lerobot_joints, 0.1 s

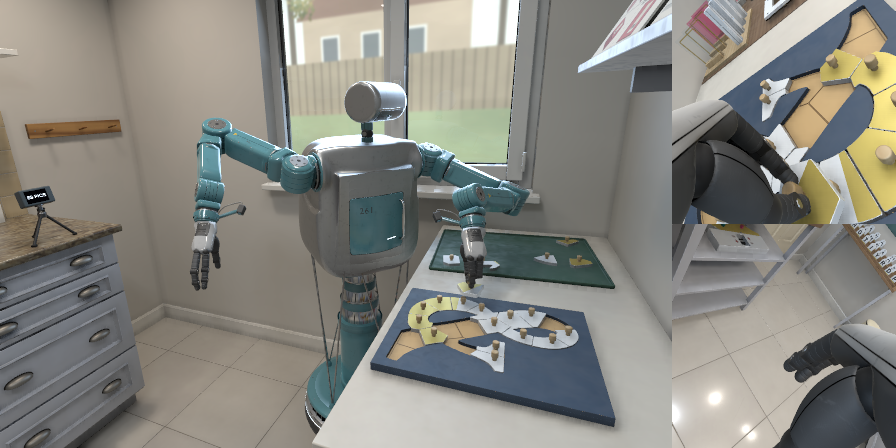R joints 70 147 -90 137 -107 30 -147, 198 -540 122, -5 0 -100, 88 -47 -5, 96, tips 15 -12 123, 21 106 124, 4 106 125. L joints 73 33 -70 115 44 -78 48, 501 64 83, -1 0 -100, -89 46 1, 2, tips 15 -35 124, 16 -59 126, 7 -44 65. Torso joints 260. Base. Camera 1211 -623 527, -88 39 -28, 42 91 -4
{"right_j1.pos": 69.8, "right_j2.pos": 146.7, "right_j3.pos": -89.9, "right_j4.pos": 137.3, "right_j5.pos": -106.6, "right_j6.pos": 29.7, "right_j7.pos": -146.9, "right_grip.pos": 100, "right_thumb_x.pos": 15.0, "right_thumb_y.pos": -12.0, "right_thumb_z.pos": 123.1, "right_index_x.pos": 21.2, "right_index_y.pos": 105.6, "right_index_z.pos": 124.2, "right_middle_x.pos": 4.0, "right_middle_y.pos": 106.3, "right_middle_z.pos": 125.3, "left_j1.pos": 72.6, "left_j2.pos": 33.3, "left_j3.pos": -70.0, "left_j4.pos": 114.8, "left_j5.pos": 44.4, "left_j6.pos": -77.7, "left_j7.pos": 47.6, "left_grip.pos": 2, "left_thumb_x.pos": 15.3, "left_thumb_y.pos": -34.9, "left_thumb_z.pos": 124.2, "left_index_x.pos": 15.7, "left_index_y.pos": -58.9, "left_index_z.pos": 125.6, "left_middle_x.pos": 6.8, "left_middle_y.pos": -44.0, "left_middle_z.pos": 65.4, "t1.pos": 260.4, "forward.pos": 0.0, "left.pos": 0.0, "turn_left.pos": 0.0}

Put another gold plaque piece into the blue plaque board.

{"right_j1.pos": 69.8, "right_j2.pos": 146.7, "right_j3.pos": -89.9, "right_j4.pos": 137.2, "right_j5.pos": -106.5, "right_j6.pos": 29.6, "right_j7.pos": -147.0, "right_grip.pos": 100, "right_thumb_x.pos": 15.0, "right_thumb_y.pos": -12.0, "right_thumb_z.pos": 123.1, "right_index_x.pos": 21.2, "right_index_y.pos": 105.6, "right_index_z.pos": 124.3, "right_middle_x.pos": 4.0, "right_middle_y.pos": 106.3, "right_middle_z.pos": 125.3, "left_j1.pos": 73.2, "left_j2.pos": 24.5, "left_j3.pos": -71.0, "left_j4.pos": 109.0, "left_j5.pos": 37.7, "left_j6.pos": -83.8, "left_j7.pos": 56.9, "left_grip.pos": 0, "left_thumb_x.pos": 16.1, "left_thumb_y.pos": -41.5, "left_thumb_z.pos": 122.3, "left_index_x.pos": 16.7, "left_index_y.pos": -52.0, "left_index_z.pos": 123.6, "left_middle_x.pos": 6.7, "left_middle_y.pos": -43.9, "left_middle_z.pos": 66.0, "t1.pos": 260.4, "forward.pos": 0.1, "left.pos": -0.2, "turn_left.pos": 0.0}
